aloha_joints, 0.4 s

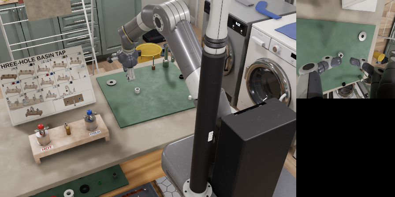R joints -14 34 -11 94 -8 40 0, 730 50 154, 32 -5 -95, 94 -9 33, 21, tips 0 -23 158, 30 124 157, 0 21 160, -30 124 157. Torso joints 814. Base. Camera -552 558 1054, 71 -35 -61, -45 -89 -2
[-0.244, 0.590, -0.185, 1.634, -0.140, 0.700, -0.005, 0.14, 0.000, -0.023, 0.158, 0.030, 0.124, 0.157, 0.000, 0.021, 0.160, -0.030, 0.124, 0.157, 0.814, 0.000, 0.000, 0.000]

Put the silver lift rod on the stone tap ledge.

[-0.083, 0.728, -0.128, 1.417, -0.243, 0.773, -0.358, 0.14, 0.000, -0.024, 0.158, 0.030, 0.124, 0.158, 0.000, 0.021, 0.160, -0.030, 0.124, 0.157, 0.814, 0.000, 0.000, 0.000]
